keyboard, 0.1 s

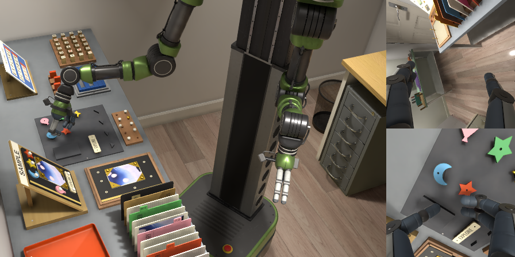R -406 1397 1453, -2 100 -5, 43 6 90, 33, tips 0 -26 129, 12 25 130, -12 24 131. L 351 1194 998, -16 65 -74, 13 76 64, 126, tips 0 75 145, 12 -74 147, -12 -74 147. Base. Camera 1434, 5 68 73, 100 -8 0

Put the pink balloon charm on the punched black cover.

R> a16 f1 w17 x1
